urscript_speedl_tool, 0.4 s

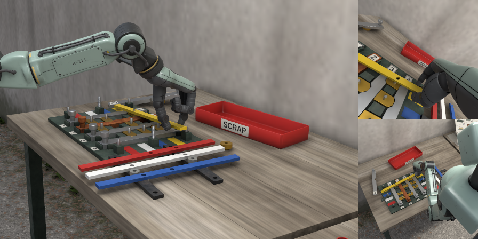R -8 457 1439, 4 100 2, 86 -5 51, 9, tips 19 36 148, 21 76 150, 8 53 82, -14 49 72. Base. Camera 501, 0 30 95, 100 -1 0

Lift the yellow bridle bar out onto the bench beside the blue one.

speedl(in_tool([0.038, 0.000, -0.056, 0.00, 0.00, 0.00]), a=5)
rq_move(229)
set_thumb([0.000, -0.005, 0.000])
set_index([-0.001, 0.006, 0.000])
set_middle([0.000, -0.003, 0.013])
set_ring([0.000, 0.000, 0.013])
set_base([0.000, 0.000, 0.000])
